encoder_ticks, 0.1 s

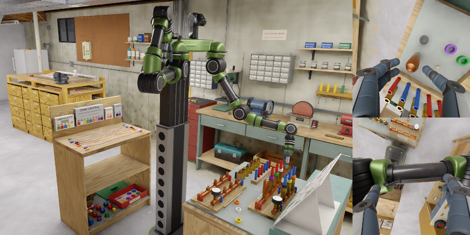R joints 69 80 130 1 110 -1, 143 -381 1643, 0 0 -100, 39 -92 0, 126, tips 0 -75 146, 12 74 147, -12 74 147. L joints 8 29 57 26 -81 99, 637 283 976, -8 23 -97, 33 -91 -24, 47, tips 0 32 145, 12 -32 147, -12 -32 147. Torso joints 839. Base. Camera 1115 -1465 1733, -61 74 -27, 77 64 3
2832,2953,3527,2058,3304,2035,126,0,-75,146,12,74,147,-12,74,147,2139,2382,2691,2341,1126,3173,47,0,32,145,12,-32,147,-12,-32,147,839,0,0,2048

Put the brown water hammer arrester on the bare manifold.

2832,2952,3527,2059,3304,2035,126,0,-75,146,12,74,147,-12,74,147,2138,2405,2580,2350,1207,3133,38,0,27,145,12,-26,147,-12,-27,147,839,0,0,2048
